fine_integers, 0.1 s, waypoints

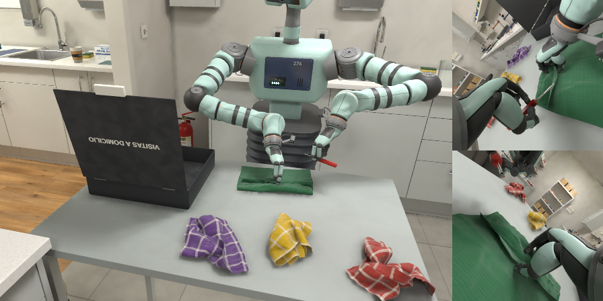R 502 6 20, 23 4 -97, 95 20 23, 14, tips 13 20 104, 13 58 105, 5 36 63. L 471 133 93, 0 0 -100, -85 53 0, 3, tips 16 -27 90, 16 -48 92, 5 -38 54. Base. Camera 1502 36 598, -88 -18 -43, -20 98 1
50181,556,1950,18775,23076,2686,1445,1292,2040,10421,1272,5847,10527,516,3642,6265,47082,13310,9270,15231,-27461,9,263,1572,-2750,9040,1617,-4777,9231,530,-3768,5426,0,0,0

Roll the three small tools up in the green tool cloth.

50896,748,1837,18773,23092,2693,1440,1253,2085,10438,1246,5851,10536,513,3641,6274,47049,13374,9238,15290,-27434,-7,0,1526,-3140,8867,1673,-4302,8967,530,-3777,5428,37,-30,0
